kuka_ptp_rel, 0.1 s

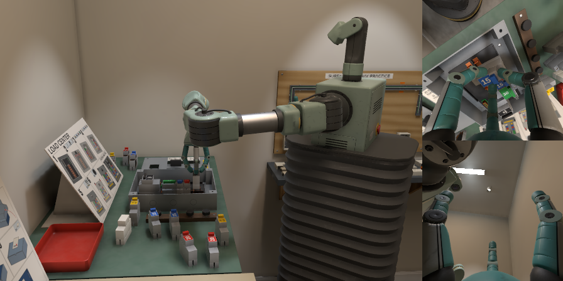R joints -19 20 -11 136 -151 -77 -24, 205 -203 344, -1 15 99, 90 -43 7, 142, tips 0 -82 147, 71 41 147, -71 41 147. L joints 83 50 -82 105 -141 131 134, 462 298 126, -10 14 -99, -59 79 17, 22, tips 0 18 145, 17 -9 146, -17 -10 146. Torso joints 386. Base. Camera -259 1302 604, 52 -80 -29, -84 -55 1

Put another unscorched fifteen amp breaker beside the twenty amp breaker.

R: PTP_REL {A1 -0.01, A2 0.01, A3 0.02, A4 -0.02, A5 0.04, A6 -0.05, A7 0.02}
L: PTP_REL {A1 -0.15, A2 0.00, A3 0.02, A4 -0.01, A5 -0.06, A6 -0.16, A7 0.12}
L: GRIP(7.5)
